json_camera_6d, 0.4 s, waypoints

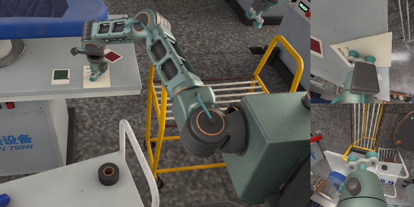R 348 -296 1058, -26 49 84, 44 83 -35, 40. L -249 -113 1266, -13 60 79, -42 69 -59, 0. Camera 1551, 7 -72 -69
{"right": {"position": [0.348, -0.296, 1.058], "rotation": [0.859, -0.280, 0.428, 0.442, 0.828, -0.345], "gripper": 0.040}, "left": {"position": [-0.249, -0.113, 1.266], "rotation": [0.896, 0.411, -0.168, -0.425, 0.687, -0.590], "gripper": 0.000}}

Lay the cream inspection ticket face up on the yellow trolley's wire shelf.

{"right": {"position": [0.348, -0.296, 1.058], "rotation": [0.859, -0.280, 0.428, 0.442, 0.828, -0.345], "gripper": 0.040}, "left": {"position": [-0.135, -0.198, 1.234], "rotation": [0.881, 0.452, -0.141, -0.446, 0.694, -0.565], "gripper": 0.000}}
